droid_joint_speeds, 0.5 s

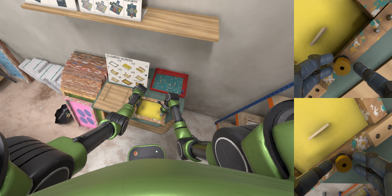R joints -1 0 83 22 -101 51, 442 -195 55, 14 -15 -98, 63 -75 20, 32, tips 0 -25 145, 12 24 146, -12 24 147. L joints -25 26 46 -27 -97 -46, 535 60 52, 3 -6 -100, -29 96 -6, 31, tips 0 25 145, 12 -23 146, -12 -23 146. Torso joints 840. Base. Head -5 62. Camera 99 -6 986, 47 -4 -88, -8 -100 0

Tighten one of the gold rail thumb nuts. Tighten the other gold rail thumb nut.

[-0.11, 0.02, -0.03, -0.94, -0.20, -2.03, 0.75, 0.000, 0.000, 0.000, 0.000, 0.000, 0.000, 0.000, 0.000, 0.000, 0.21, 0.11, -0.19, 1.10, -0.13, 1.77, 0.75, 0.000, 0.000, 0.000, 0.000, 0.000, 0.000, 0.000, 0.000, 0.000, 0.000, 0.000, 0.000, 0.000, 0.00, 0.00]
